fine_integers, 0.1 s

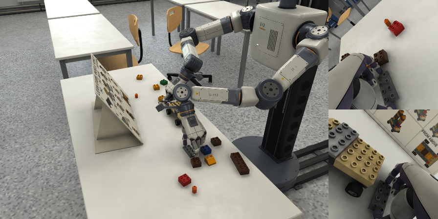R 583 -77 767, 0 0 -100, 100 -1 0, 36, tips 15 11 113, 16 80 110, 6 43 71, -10 40 63, -22 39 58. L 675 261 771, 0 -1 -100, 2 -100 1, 44, tips 15 -6 121, 15 -87 121, 6 -44 74, -10 -40 66, -21 -39 59. Base. Camera 1066 959 1455, -32 -78 -53, -92 39 -2
58349,-7672,76733,22287,22138,-10,3554,1526,1111,11259,1581,8009,11018,589,4321,7131,-974,4041,6348,-2164,3921,5775,67548,26120,77088,31340,325,37,4412,1481,-626,12056,1465,-8711,12111,624,-4365,7423,-1009,-4009,6586,-2136,-3914,5932,0,0,0

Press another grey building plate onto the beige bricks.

58411,-7616,77967,22276,22130,21,2054,1534,1931,11022,1651,7470,10853,588,4315,7120,-978,4045,6268,-2105,3970,5603,67546,26124,77006,31323,315,27,4387,1487,-615,12053,1487,-8701,12122,626,-4366,7434,-1013,-4011,6558,-2109,-3916,5938,-15,0,-1
